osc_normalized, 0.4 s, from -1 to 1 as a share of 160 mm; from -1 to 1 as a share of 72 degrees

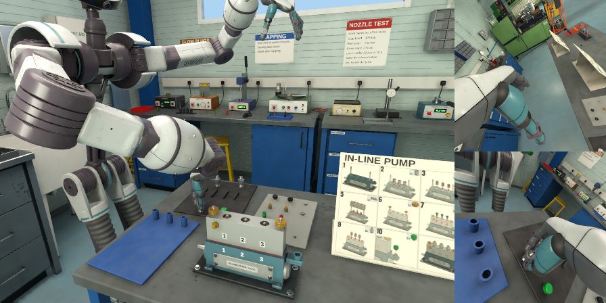R 439 -28 45, 0 0 -100, -61 79 0, 18, tips 22 38 153, 34 76 154, 9 77 154. L 637 370 631, -1 0 -100, -96 -27 1, 119, tips 21 14 152, 30 -130 154, 6 -130 154. Base. Camera 873 -817 540, -36 88 -32, 93 37 -3

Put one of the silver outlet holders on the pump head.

[0.106, -0.078, 0.173, 0.000, 0.000, 0.000, 0.95, 0.000, 0.000, 0.000, 0.000, 0.000, 0.000, 0.000, 0.000, 0.000, 0.000, 0.000, 0.000, 0.000, 0.000, 0.000, -1.00, 0.000, 0.000, 0.000, 0.000, 0.000, 0.000, 0.000, 0.000, 0.000, 0.000, 0.000, 0.000]
